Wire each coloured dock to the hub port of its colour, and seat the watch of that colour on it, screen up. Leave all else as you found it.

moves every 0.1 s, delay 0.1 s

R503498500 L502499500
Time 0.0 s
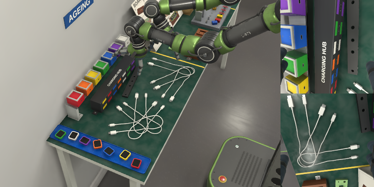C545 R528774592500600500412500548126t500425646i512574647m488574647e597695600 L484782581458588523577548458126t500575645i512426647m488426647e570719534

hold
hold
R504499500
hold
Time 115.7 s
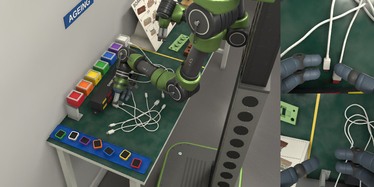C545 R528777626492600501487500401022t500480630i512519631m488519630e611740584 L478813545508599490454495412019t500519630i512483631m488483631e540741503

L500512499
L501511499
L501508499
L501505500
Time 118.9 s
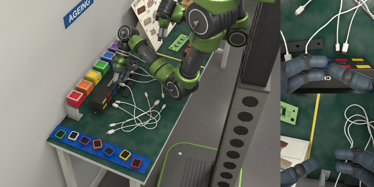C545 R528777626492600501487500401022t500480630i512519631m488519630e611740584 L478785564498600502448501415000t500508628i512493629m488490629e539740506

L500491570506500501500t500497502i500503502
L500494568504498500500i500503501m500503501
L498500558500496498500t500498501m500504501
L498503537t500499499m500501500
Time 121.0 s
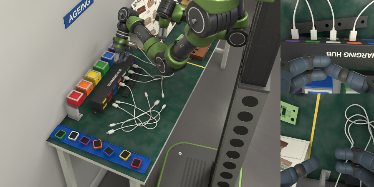C545 R528777626492600501487500401022t500480630i512519631m488519630e611740584 L477785588499600504450503413000t500505629i512496630m488494631e530731526

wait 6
R502499512 L507491485502503502500t500500499i500500499m500499500
R502499526 L514483470504506504500t500508501i500492501m500492501
R504500541 L524479450505508506500t500519501i500485500m500485500
R504499549 L530480438505508507500t500523501i500481500m500480500
R505499551 L534482429503508506500i500482500
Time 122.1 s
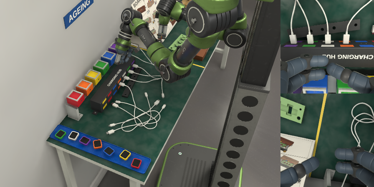C545 R528778635492600501487500401022t500480630i512519631m488519630e606741581 L482780578495599509445505417012t500515630i512487631m488485631e539739511

R504499548 L535483426501507505500m500490500
R503500534 L535483426499506504500
L535483426498505503500
L535483426497504503500
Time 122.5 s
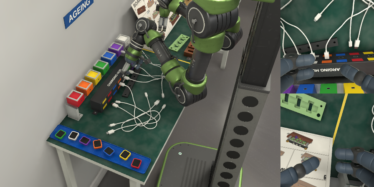C545 R529778650492600500487500401022t500480630i512519631m488519630e598742582 L493774554490599511438503421039t500529630i512473631m488473631e553744488

L534484427497503502500
L532485431497502500500
L529487438497501499500
L524494450496499497500
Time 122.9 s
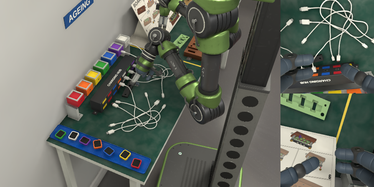C545 R529777650492600501487500401022t500480630i512519631m488519630e598742582 L505768528488599509435499424040t500529630i512472631m488472631e566741468

L519501461496497496500
L512504477
L506503489
hold
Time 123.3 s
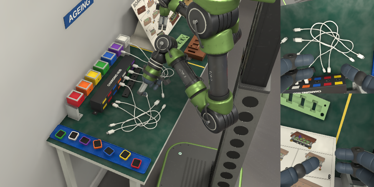C545 R529777650492600501487500401022t500480630i512519631m488519630e598742582 L509768518491599506437499422040t500529630i512472631m488472631e571739461

L501500499
hold
hold
L487507506500499499500t500508505i500492505m500492505
L472515512500498499500t500510508i500490508m500490508
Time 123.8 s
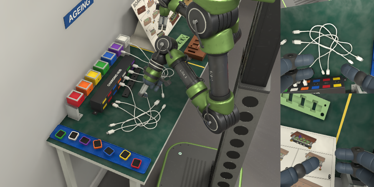C545 R529777650492600501487500401022t500480630i512519631m488519630e598742582 L508770519492600505438499422046t500532632i512469633m488469633e571739461

L456523520499496498500
L447528523499494497500
L442530526498493497500t500502501
L441533526499493497500
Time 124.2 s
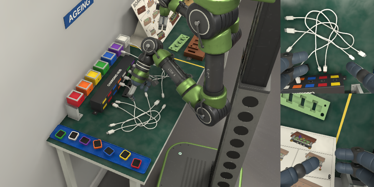C545 R529777651492600501487500401022t500480630i512519631m488519630e598742582 L493778525495600504442500418060t500539638i512462639m488462639e563743477

L446538524499493497500
L454544520499493497500
L469549513499494497500
L483551507500495498500
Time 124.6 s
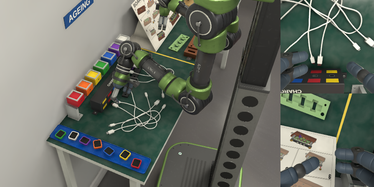C545 R529778651492600501487500401022t500480630i512519631m488519630e598742582 L476794533500600502449501414060t500539638i512462639m488462639e550743490

L494548502500496499500
L499542500
L501527500500498500500
hold
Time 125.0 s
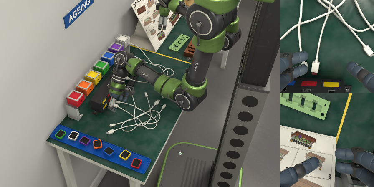C545 R529777651492600501487500401022t500480630i512519631m488519630e598742582 L475807533501600501452502412060t500539638i512462639m488462639e548743492

hold
hold
L501500499
hold
L500504499
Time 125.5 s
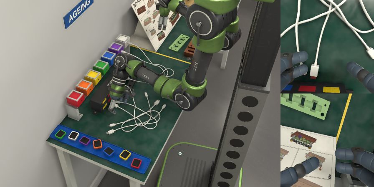C545 R529778651492600501487500401022t500480630i512519631m488519630e598742582 L475808534501600502452502412060t500539638i512462639m488462639e548743492

L497513498
L496518498
L497519498
L498514497
